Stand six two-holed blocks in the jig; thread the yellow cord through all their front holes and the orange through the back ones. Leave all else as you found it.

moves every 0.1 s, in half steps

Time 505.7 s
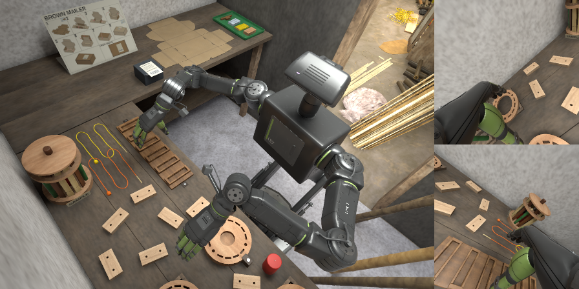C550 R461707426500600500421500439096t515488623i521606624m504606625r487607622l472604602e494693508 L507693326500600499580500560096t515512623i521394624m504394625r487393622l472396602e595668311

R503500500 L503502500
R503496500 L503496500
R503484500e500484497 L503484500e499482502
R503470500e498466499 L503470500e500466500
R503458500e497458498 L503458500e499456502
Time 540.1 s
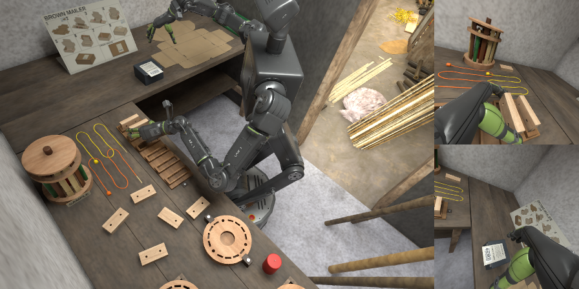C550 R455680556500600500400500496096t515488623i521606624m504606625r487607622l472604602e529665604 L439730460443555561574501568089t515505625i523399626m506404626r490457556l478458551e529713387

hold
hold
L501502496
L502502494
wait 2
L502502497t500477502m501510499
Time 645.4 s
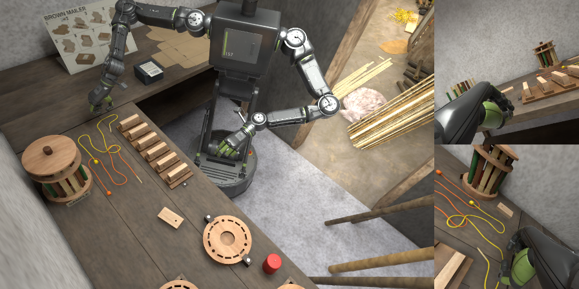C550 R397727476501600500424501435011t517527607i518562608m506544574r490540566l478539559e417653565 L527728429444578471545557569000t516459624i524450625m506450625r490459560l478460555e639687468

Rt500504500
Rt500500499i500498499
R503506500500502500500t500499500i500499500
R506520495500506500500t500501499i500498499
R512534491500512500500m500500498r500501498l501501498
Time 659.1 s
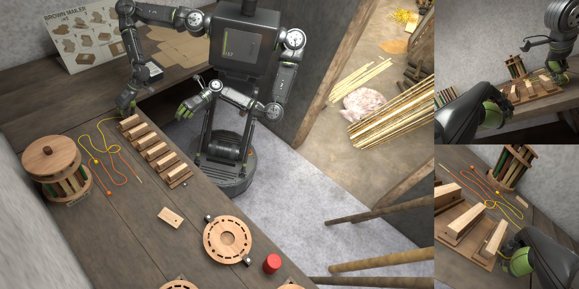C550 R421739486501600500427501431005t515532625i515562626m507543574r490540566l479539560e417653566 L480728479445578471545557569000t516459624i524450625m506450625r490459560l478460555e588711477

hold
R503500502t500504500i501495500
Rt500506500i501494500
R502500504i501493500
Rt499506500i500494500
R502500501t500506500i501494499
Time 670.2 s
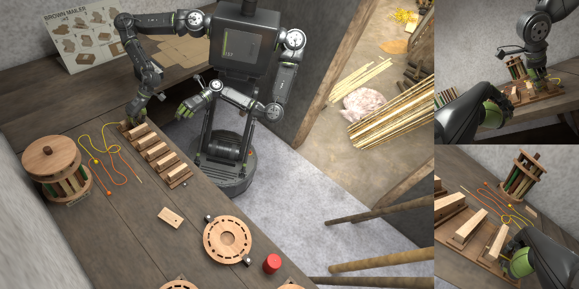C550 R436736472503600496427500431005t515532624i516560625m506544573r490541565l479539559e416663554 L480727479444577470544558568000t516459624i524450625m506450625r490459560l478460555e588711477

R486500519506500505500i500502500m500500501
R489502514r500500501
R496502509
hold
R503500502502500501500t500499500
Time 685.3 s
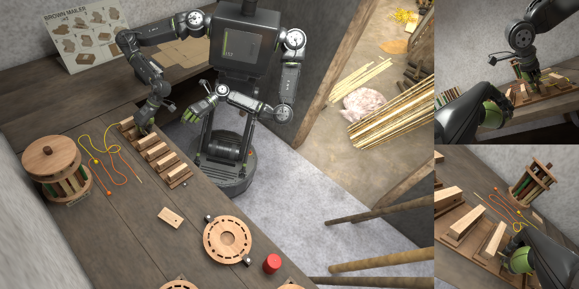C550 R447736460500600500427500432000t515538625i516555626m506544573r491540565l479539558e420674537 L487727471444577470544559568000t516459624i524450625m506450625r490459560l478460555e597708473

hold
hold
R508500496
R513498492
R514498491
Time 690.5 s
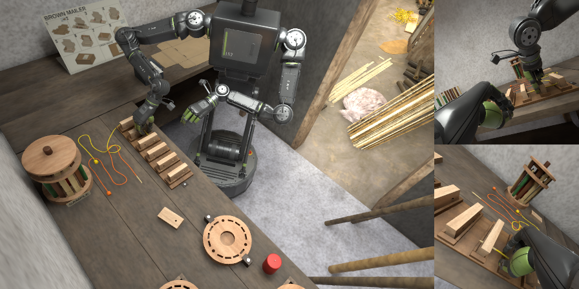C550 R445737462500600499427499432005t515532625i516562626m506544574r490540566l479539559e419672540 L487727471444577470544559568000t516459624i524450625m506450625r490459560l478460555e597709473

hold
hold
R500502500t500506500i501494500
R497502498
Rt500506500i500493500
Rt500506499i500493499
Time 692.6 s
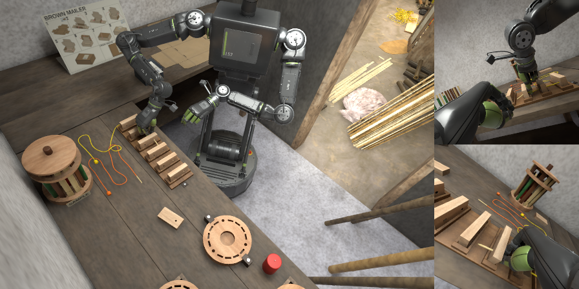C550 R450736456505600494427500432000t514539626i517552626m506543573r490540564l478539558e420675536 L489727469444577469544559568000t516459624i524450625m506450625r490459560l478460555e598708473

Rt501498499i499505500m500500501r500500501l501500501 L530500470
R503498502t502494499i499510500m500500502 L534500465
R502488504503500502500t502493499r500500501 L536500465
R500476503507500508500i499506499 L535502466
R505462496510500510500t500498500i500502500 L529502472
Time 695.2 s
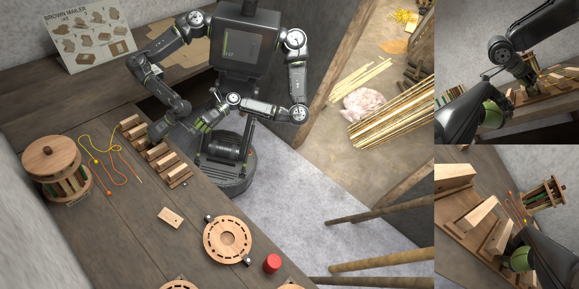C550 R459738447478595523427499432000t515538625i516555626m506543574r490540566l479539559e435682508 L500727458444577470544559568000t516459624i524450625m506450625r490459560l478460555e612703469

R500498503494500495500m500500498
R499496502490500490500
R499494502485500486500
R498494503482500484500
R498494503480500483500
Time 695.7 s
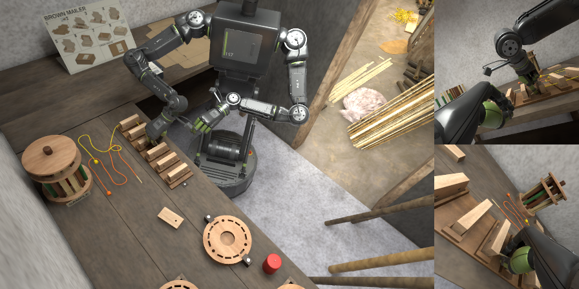C550 R459737447488599512427500432000t515538625i516555626m506543572r490540565l479539559e431681515 L500727458444577470544559568000t516459624i524450625m506450625r490459560l478460555e612703469

R499494502480500483500
R499496502484500485500
R502498501489500492500e487488518
R502498501494500495500
R502500501497500498500
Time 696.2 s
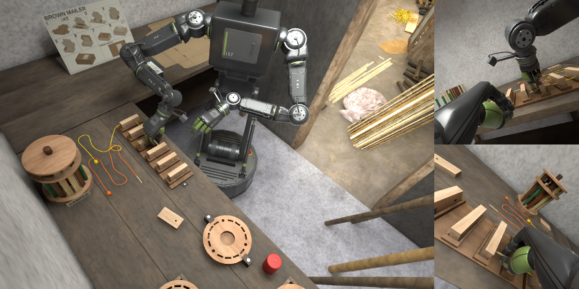C550 R459736446500600500427500432000t515538625i516555626m506543572r490540565l479539559e427679521 L500727458444577470544559568000t516459624i524450625m506450625r490459560l478460555e612703469

R502500501498500499500
R502500501
hold
hold
R507500498
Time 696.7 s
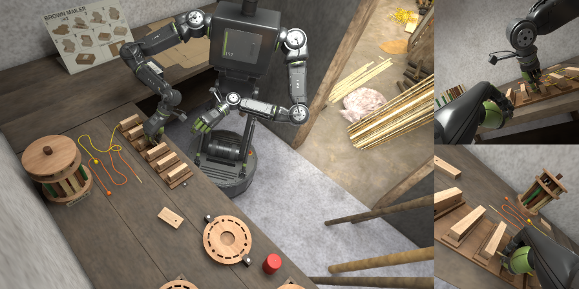C550 R459736446500600499427500432000t515538625i516555626m506543572r490540565l479539559e426679522 L500727458444577470544559568000t516459624i524450625m506450625r490459560l478460555e612703469

R510498493
R513496490
R512498491
R510502493497500498500
R510502493494500495500
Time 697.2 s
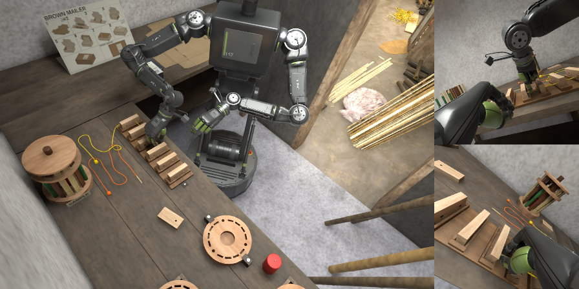C550 R462736444502600498427500432000t515538625i516555626m506543572r490540565l479539559e428680519 L500727458444577470544559568000t516459624i524450625m506450625r490459560l478460555e612703469

R508502493492500494500
R506502495492500494500
hold
R504502501
hold
hold
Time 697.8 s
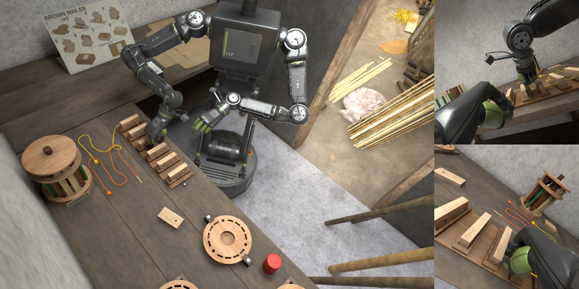C550 R463736442505600494427499432000t515538625i516555626m506543572r490540565l479539559e428681520 L500727458444577470544559568000t516459624i524450625m506450625r490459560l478460555e612703469

R502500501t500501500i500499500r500500499
Rr500500499
R500498503t500499500i500501500r500500501
R499500504t500497500i500503500r500500501
R496502509503500502500t500495500i499505500
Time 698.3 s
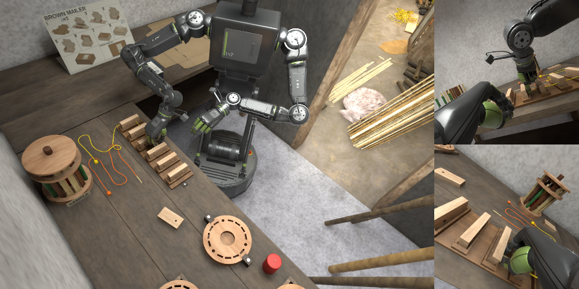C550 R462736443505600494427499432000t515537625i516556626m506543572r490540565l479539558e428681521 L500727458444577470544559568000t516459624i524450625m506450625r490459560l478460555e612703469

R492504514506500505500t500495500i499506500m500500501l500500501
R488506516507500508500
R489506514505500506500m500500501r500500501
R496504509505500504500m500500501
hold
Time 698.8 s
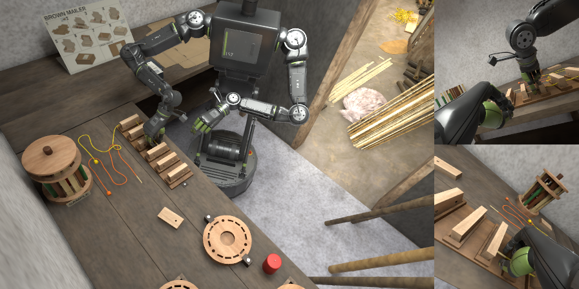C550 R459737446500600499427500432005t515532625i515561626m506544574r490540566l478539559e427680521 L500727458444577470544559568000t516459624i524450625m506450625r490459560l478460555e612703469

R502500501
hold
Rt500506500i501493500
hold
R500500500t500506499i501492499
Rt500506500i501494499
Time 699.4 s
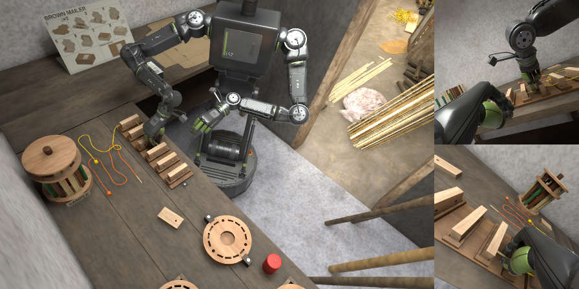C550 R459737446500600500427500432000t515537625i516555626m506544574r490540566l478539559e427680521 L500727458444577470544559568000t516459624i524450625m506450625r490459560l478460555e612703469

Rt500501499i500497499
Rt500501499m500500499r500500499
Rt500503499i500496499l501500499
R506500499497500498500
R509498494495500496500m500500499r500500499
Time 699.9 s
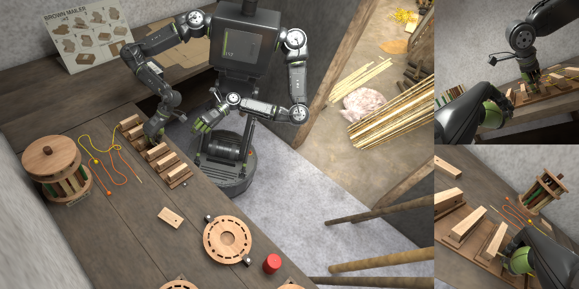C550 R459737445501600499427500432000t515538625i516554626m506544573r490540565l479539559e427680521 L500727458444577470544559568000t516459624i524450625m506450625r490459560l478460555e612703469

R512498491495500496500
R514498491495500496500
R514500491495500496500
R512500491495500496500
R509500494
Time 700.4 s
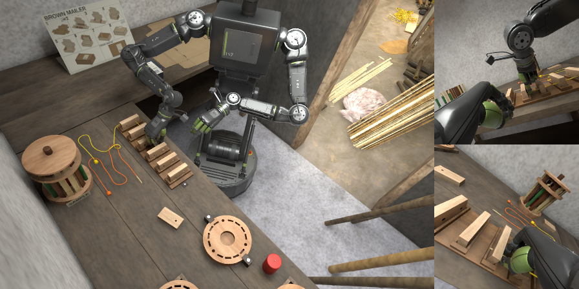C550 R462736443505600495427500432000t515538625i516554626m506544573r490540565l479539558e428681521 L500727458444577470544559568000t516459624i524450625m506450625r490459560l478460555e612703469

hold
hold
hold
Rt500503499
R502500501t500499500i500501500
R500500503t500496500i499506500m500500501r500500501l500500501
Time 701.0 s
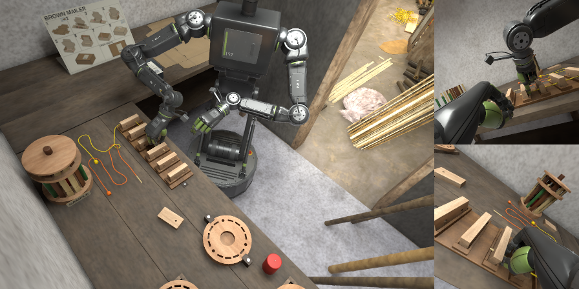C550 R463736442505600494427500432000t515537625i516554626m506544573r490540565l479539558e428681520 L500727458444577470544559568000t516459624i524450625m506450625r490459560l478460555e612703469

R499500504t500495500i499509500m500500502
R496500509502500501500i499507499r500500501
R491500516505500504500i500503499
R487502518504500505500
R486502519504500505500
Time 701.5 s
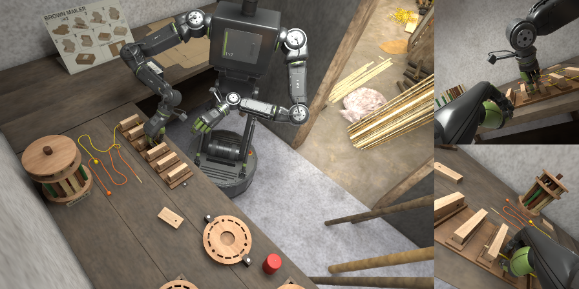C550 R460736445502600496427499432005t515533625i516561625m506544575r490540566l479539559e427680522 L500727458444577470544559568000t516459624i524450625m506450625r490459560l478460555e612703469

R488502519506500505500
R491502516505500504500
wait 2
R502500501
hold
Rt500507500i500497501
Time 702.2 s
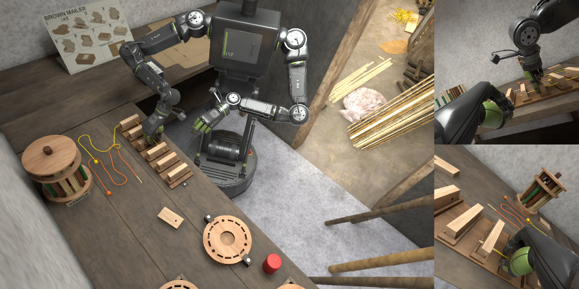C550 R458736448500600499427500432005t515533625i516561625m506544575r490540566l479539559e426680524 L500727458444577470544559568000t516459624i524450625m506450625r490459560l478460555e612703469

hold
R500502500t500507499i500495500
Rt501506499i501493499
Rt500506500i501493500
hold
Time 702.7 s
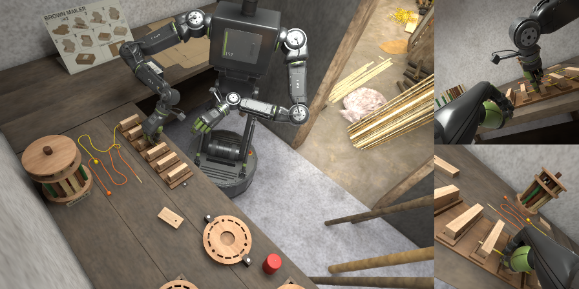C550 R457737448500600499427500432000t515540625i516555626m506544575r490540566l479539559e426680524 L500727458444577470544559568000t516459624i524450625m506450625r490459560l478460555e612703469

Rt500506500i501493499
R507500498t500507499i501492498
R510500493498500499500t500505498i501493498m500500499
R513500490495500496500t500507498i501493498r500500499l500500499
R514500488495500496500m500500498
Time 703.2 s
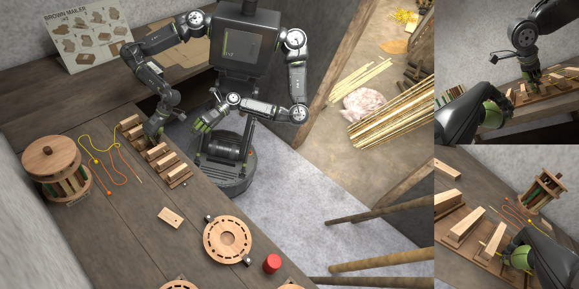C550 R459736446502600497427500432000t515540626i516553626m506544574r490540565l479539559e426680523 L500727458444577470544559568000t516459624i524450625m506450625r490459560l478460555e612703469

R516500489497500498500
R516500489497500498500
R514500488497500498500r500500499
R513502490497500498500e503496490
hold
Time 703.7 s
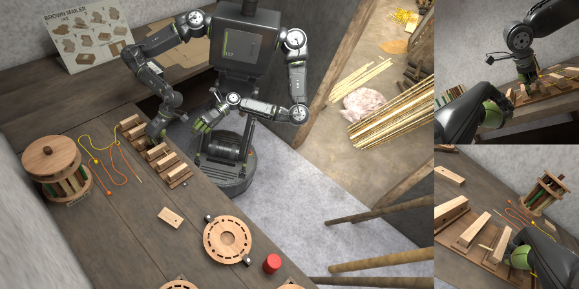C550 R463736442504600494427500432000t515540626i516554626m506544573r490540564l479539558e428681520 L500727458444577470544559568000t516459624i524450625m506450625r490459560l478460555e612703469

R503500500498500499500
hold
hold
hold
L503502500
Rt500506498i501496499 L512502491
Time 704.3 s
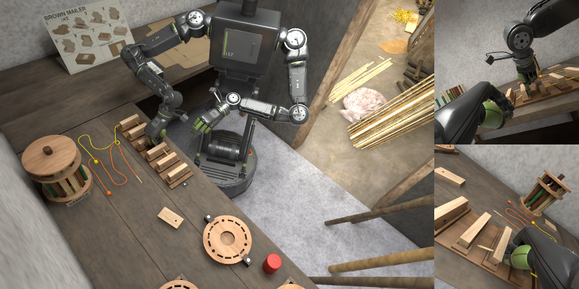C550 R463736442505600494427500432000t515540626i516554626m506544573r490540564l479539558e428681520 L500727458444577470544559568000t516459624i524450625m506450625r490459560l478460555e612703469

R503500502t500500499i500501500m500500501r500500501 L523502480
Rt500494499i499506500r500500502l500500501 L530500470
R502496501t500493498i499509499m500500502 L534500465
R502484501505500504500t501493498i499511499 L536502462
R503468500508500509500t500496499i499506498 L535502464
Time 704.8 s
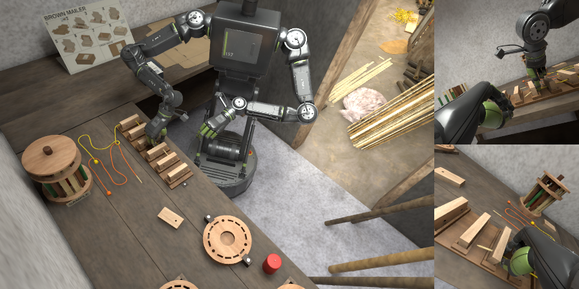C550 R462735443504600496427500432003t515533624i516560626m506544574r490540566l478539559e428680520 L507727450444577470544559568000t516459624i524450625m506450625r490459560l478460555e621699468

R510454493513500512500i500502500 L530500470
R519452484518500516500 L523500480
R533468472520500517500 L513502490
R543492462520500517500
R538518466518500516500
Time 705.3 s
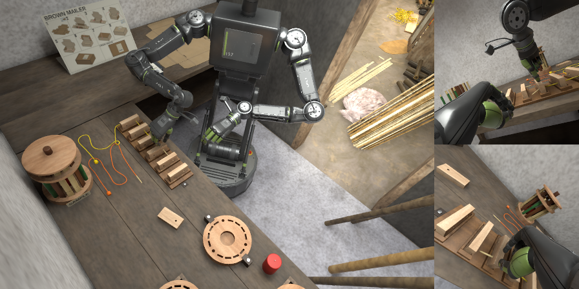C550 R468726437490599511427500432006t515531624i516562626m506544575r490540566l478539559e437678504 L512727444444577470544559568000t516459624i524450625m506450625r490459560l478460555e626697468

R528536476518500516500 L502500501
R516546489515500514500
R508546496509500512500e527506478
R502538501505500506500e516506489
R500526500
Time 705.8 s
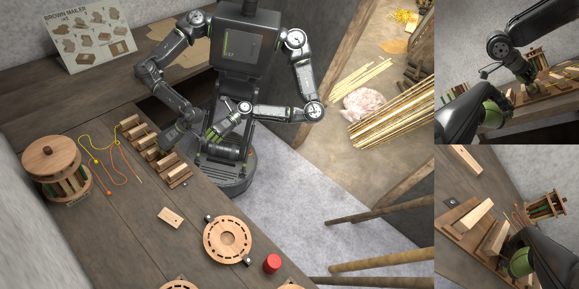C550 R472736434479595522427500432006t515531624i516562626m506544575r490540566l478539559e447681496 L512727444444577470544559568000t516459624i524450625m506450625r490459560l478460555e626697468

R502516501
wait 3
R499500502
hold
R499500502 L500502503
R499500502
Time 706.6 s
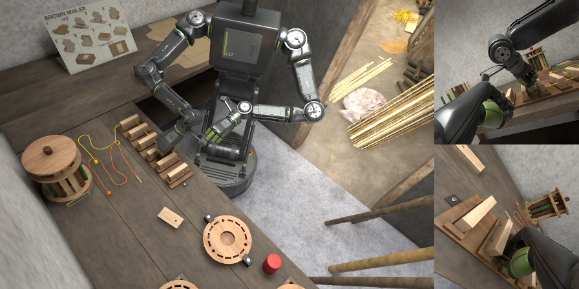C550 R471738434479595523427500432006t515531624i516562626m506544575r490540566l478539559e447682496 L512727444444577470544559568000t516459624i524450625m506450625r490459560l478460555e626697468

L500502503
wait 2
Rt500505500i500494500
hold
R502502501i500494500
Rt500504500i501494499
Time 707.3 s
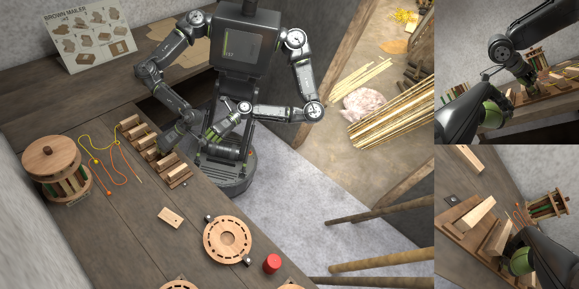C550 R471738434479595522427500432000t515536624i516556626m506544575r490540566l478539559e447682496 L512727445444577470544559568000t516459624i524450625m506450625r490459560l478460555e626697468

Ri501494499
Rt500502500i500497500
Rt500500499i500499500m500500499r500500499
Ri500499499m500500498l501500499
hold
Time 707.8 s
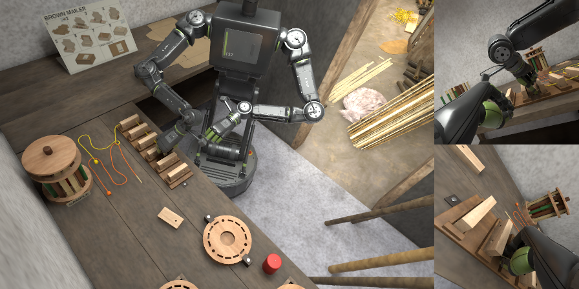C550 R471738434479595522427500432000t515535624i517552626m506544574r490540565l479539559e447682496 L512727445444577470544559568000t516459624i524450625m506450625r490459560l478460555e626697468

Rr500500499
Rt501502500
R499500502497500498500
R499500502494500495500
R498498503489500492500
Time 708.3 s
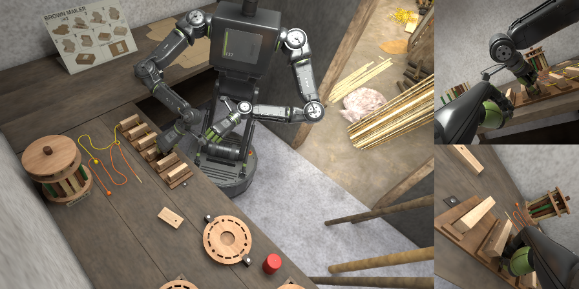C550 R471738434481596520427500432000t515534625i517550625m506544573r490540565l479539558e446682497 L512727444444577470544559568000t516459624i524450625m506450625r490459560l478460555e626697468

R498496503485500486500
R498496503482500484500
R496496505480500483500
R495496504482500484500
R496496502485500486500
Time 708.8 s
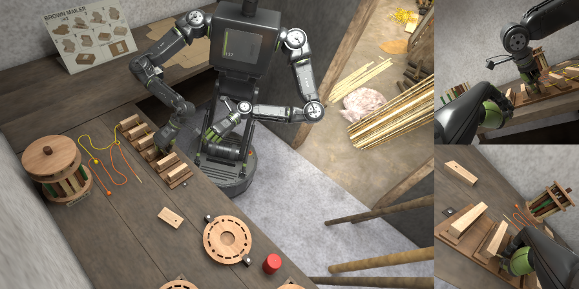C550 R471737433495600505427500432000t515534625i517550625m506544573r490540565l479539558e439683505 L512727445444577470544559568000t516459624i524450625m506450625r490459560l478460555e626697468

R499498502489500492500
R502500501494500495500
R502500501497500498500
hold
hold
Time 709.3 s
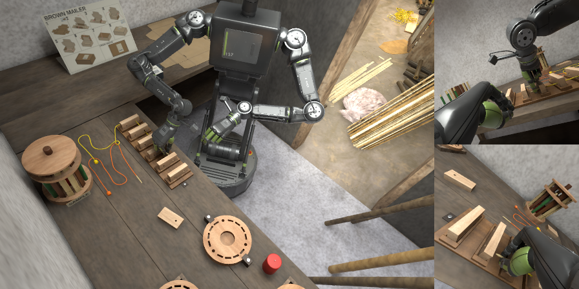C550 R471736433500600499427499432000t515534625i517550625m506544573r490540565l479539558e437683508 L512727444444577470544559568000t516459624i524450625m506450625r490459560l478460555e626697468

hold
hold
R503502502
hold
R503502502
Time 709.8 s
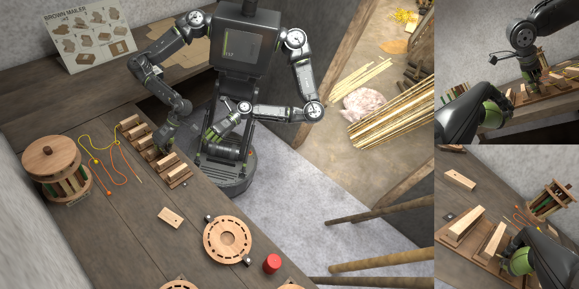C550 R471736433500600499427499432000t515534625i517550625m506544573r490540565l479539558e437684508 L512727445444577470544559568000t516459624i524450625m506450625r490459560l478460555e626697468

R503502502
hold
hold
R502498494
R504496488
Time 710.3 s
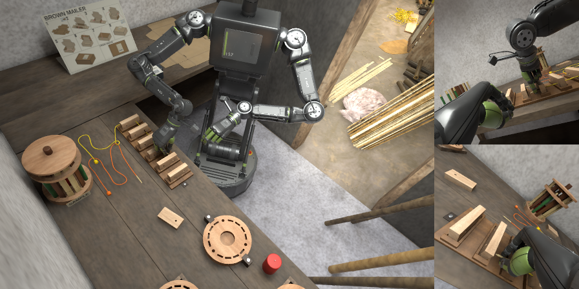C550 R471736433500600499427499432000t515534625i517550625m506544573r490540565l479539558e437684507 L512727445444577470544559568000t516459624i524450625m506450625r490459560l478460555e626697468

R508498486
R511500488
R509500492497500498500
R508500493494500495500
R508502496492500494500
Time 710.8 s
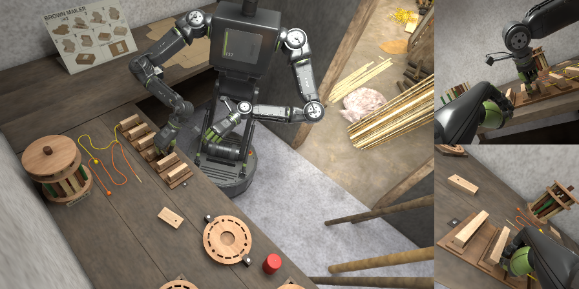C550 R473736429502600497427499432000t515534625i517550625m506544573r490540565l479539558e439684506 L512727444444577470544559568000t516459624i524450625m506450625r490459560l478460555e626697468

R507502498492500494500
Re494492501
hold
R502500501
hold
hold
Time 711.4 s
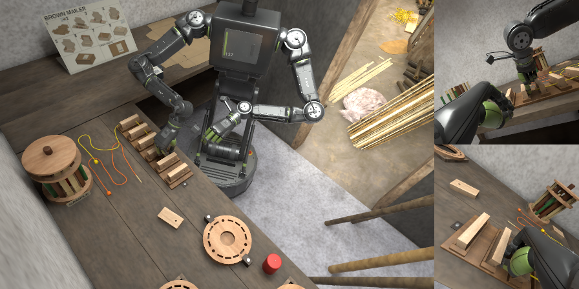C550 R474736429504600494427499432000t515534625i517550625m506544573r490540565l479539558e438684506 L512727445444577470544559568000t516459624i524450625m506450625r490459560l478460555e626697468

R503500502t500501500i500501500
R502498501t500499500
Rt500497500i499504501
R499500504t500495500i499507502
R496504512503500502500t500493499i497520501m500500501r500500501l500500501
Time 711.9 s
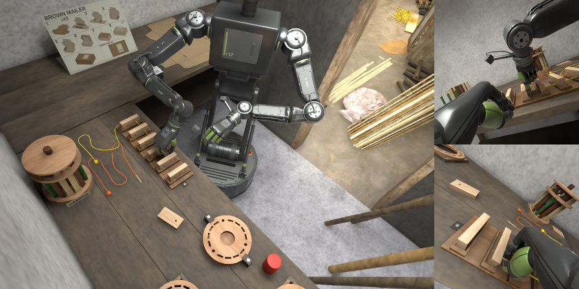C550 R474736429504600494427499432002t515531625i517551626m506544573r490540565l479539558e438684506 L512727444444577470544559568000t516459624i524450625m506450625r490459560l478460555e626697468

R491506518506500505500t500497500i498515501
R492508521508500506500t500502500i499505499
R493506520506500505500t500505500i500498499
R495504514
hold
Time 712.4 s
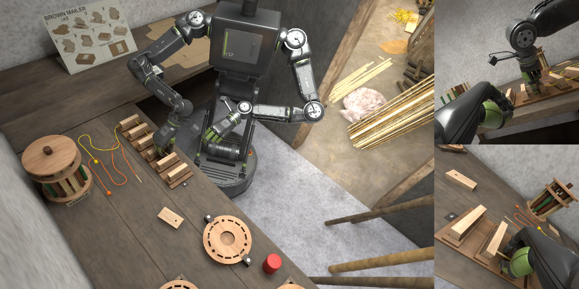C550 R471737434501600499427500432007t515531625i515562626m507544574r490540566l479539559e437683508 L512727445444577470544559568000t516459624i524450625m506450625r490459560l478460555e626697468

hold
hold
R501500498t500505500i501494500m500500501
R502500497
Rt500505500i501494500
Rt500505500i501494500
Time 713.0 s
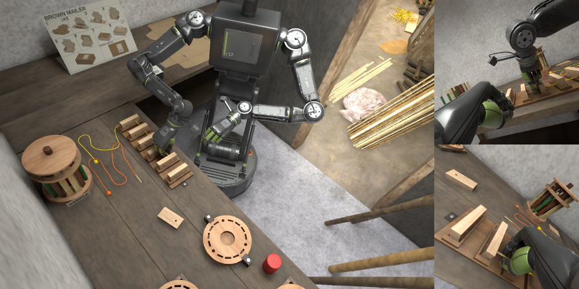C550 R471737433501600499427500432000t515536625i516556626m507544575r490540566l479539559e437683507 L512727444444577470544559568000t516459624i524450625m506450625r490459560l478460555e626697468

Rt500505500i501494500
R502500501t500503500i500496499
R504500498497500500500t500501499m500500499
R509498494497500498500t500505499i500496499r500500499l500500499
R513498492495500496500m500500498
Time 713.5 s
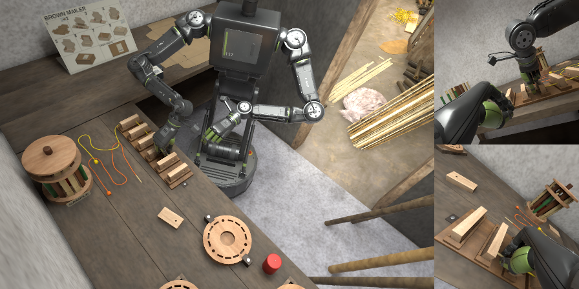C550 R472737432501600498427500432000t515536625i517551626m507544574r490540565l479539559e437684507 L512727445444577470544559568000t516459624i524450625m506450625r490459560l478460555e626697468

R513500490495500496500
R512500491495500496500
R510500493495500496500
hold
R503502500
